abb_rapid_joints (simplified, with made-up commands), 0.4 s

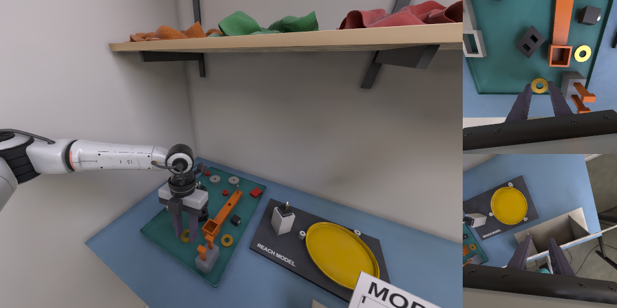R joints 142 64 -108 114 -57 108 -87, 334 -298 323, 0 0 -100, -65 -76 1, 40. L joints 95 56 -105 114 -83 85 -123, 365 248 62, -18 0 -98, -1 -100 0, 39. Torso joints 339. Base. Camera 155 29 529, 80 27 -54, 32 -95 0
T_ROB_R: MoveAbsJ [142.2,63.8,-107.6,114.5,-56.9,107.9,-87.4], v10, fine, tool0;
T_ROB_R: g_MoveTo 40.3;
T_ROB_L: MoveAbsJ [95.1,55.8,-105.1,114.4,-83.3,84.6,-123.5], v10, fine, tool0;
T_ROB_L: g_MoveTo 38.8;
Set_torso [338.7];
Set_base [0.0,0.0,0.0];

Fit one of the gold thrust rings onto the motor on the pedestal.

T_ROB_R: MoveAbsJ [142.1,63.9,-107.7,114.6,-57.0,107.7,-87.5], v10, fine, tool0;
T_ROB_L: MoveAbsJ [98.5,40.6,-101.3,104.2,-76.0,86.9,-113.7], v300, fine, tool0;
T_ROB_L: g_MoveTo 28.8;
Set_torso [340.2];
Set_base [-0.1,0.0,0.0];
